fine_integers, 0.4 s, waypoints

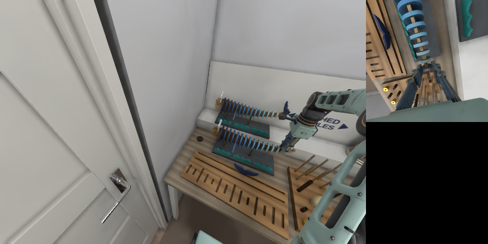R 609 -113 165, 0 0 -100, 100 -1 0, 29. Base. Camera -4 173 699, 69 34 -64, 44 -90 0
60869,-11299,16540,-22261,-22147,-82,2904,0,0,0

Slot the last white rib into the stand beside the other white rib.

60879,-11294,16301,-22283,-22173,-100,4122,-6,0,-2
